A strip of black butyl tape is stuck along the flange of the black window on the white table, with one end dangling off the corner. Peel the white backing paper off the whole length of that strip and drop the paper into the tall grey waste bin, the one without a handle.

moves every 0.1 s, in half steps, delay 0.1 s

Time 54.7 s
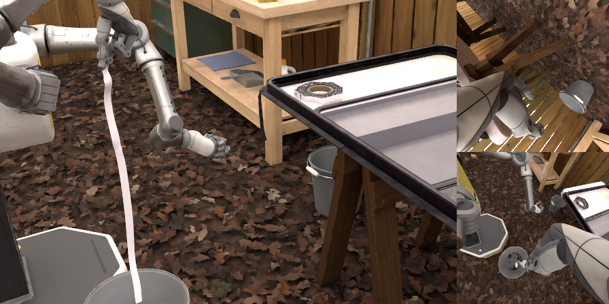C527 R433590541467590470540542581000t517540636i519553635m507549568r488546560e375571495 L486712681547521585422465552039t512487634i516411636m507453580r489456571e420618693

Rt506543478
Rt506543478
Rt506543478
Rt506543478
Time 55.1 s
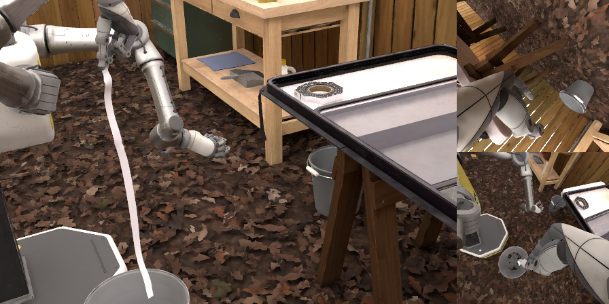C527 R433590541467590470540542581000t517540636i519553635m507549568r488546560e375571495 L486712681547521585422465552039t512487634i516411636m507453580r489456571e420618693

Rt506543478
Rt506543478
Rt506543478
Rt506543478
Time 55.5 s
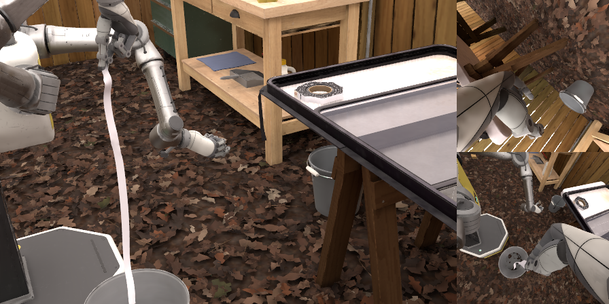C527 R433590541467590470540542581000t517540636i519553635m507549568r488546560e375571495 L486712681547521585422465552039t512487634i516411636m507453580r489456571e420618693

Rt506543478
Rt506543478
Rt506543478
Rt506543478
